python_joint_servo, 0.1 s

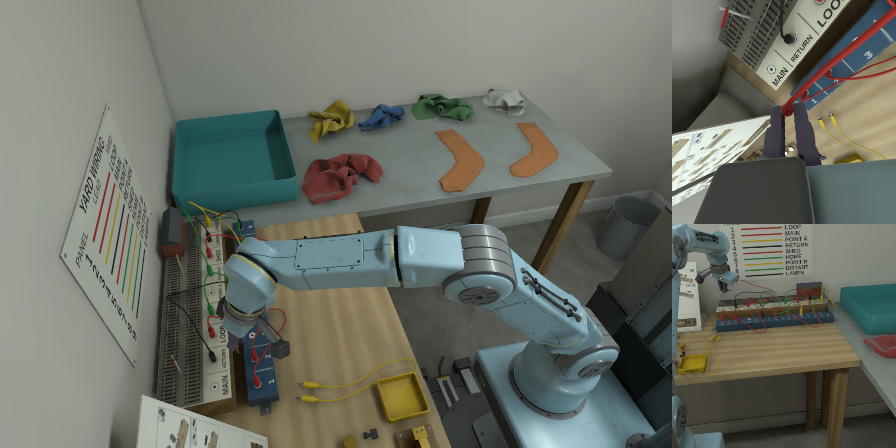R joints -1 39 -19 65 1 70 0, 721 -88 177, 32 3 -95, -59 -78 -23, 10. Torso joints 453. Base. Camera 624 348 865, -14 -71 -69, -98 20 0
arm.servo_j([-0.014, 0.688, -0.330, 1.142, 0.020, 1.222, -0.008])
arm.gripper.move(0.010)
torso.move(0.453)
base.move(0.000, 0.000, 0.000)

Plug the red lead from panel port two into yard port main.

arm.servo_j([0.005, 0.676, -0.234, 1.187, 0.039, 1.008, -0.233])
arm.gripper.move(0.000)
